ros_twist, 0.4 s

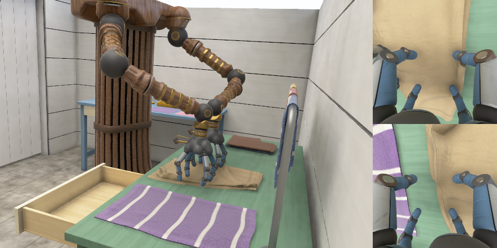R 659 -210 841, 6 -16 -99, 42 90 -12, 125, tips 0 -72 179, 72 0 179, 0 72 179, -72 0 179. L 591 -29 841, 6 -16 -99, -90 41 -13, 124, tips 0 72 179, 72 0 179, 0 -72 179, -75 0 179. Base. Camera 1386 -1158 1343, -63 75 -22, 75 65 7

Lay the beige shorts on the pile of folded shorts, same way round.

right_twist: {linear: {x: 0.002, y: -0.008, z: 0.000}, angular: {x: 0.00, y: 0.00, z: 0.00}}
right_gripper: {position: 0.125}
right_thumb: {thumb_x: 0.000, thumb_y: 0.000, thumb_z: 0.000}
right_index: {index_x: 0.000, index_y: 0.000, index_z: 0.000}
right_middle: {middle_x: 0.000, middle_y: 0.000, middle_z: 0.000}
right_ring: {ring_x: 0.000, ring_y: 0.000, ring_z: 0.000}
left_twist: {linear: {x: 0.003, y: -0.009, z: 0.001}, angular: {x: 0.00, y: 0.00, z: 0.00}}
left_gripper: {position: 0.125}
left_thumb: {thumb_x: 0.000, thumb_y: 0.000, thumb_z: 0.000}
left_index: {index_x: 0.000, index_y: 0.000, index_z: 0.000}
left_middle: {middle_x: 0.000, middle_y: 0.000, middle_z: 0.000}
left_ring: {ring_x: 0.009, ring_y: 0.000, ring_z: 0.000}
cmd_vel: {linear: {x: 0.000, y: 0.000}, angular: {z: 0.000}}
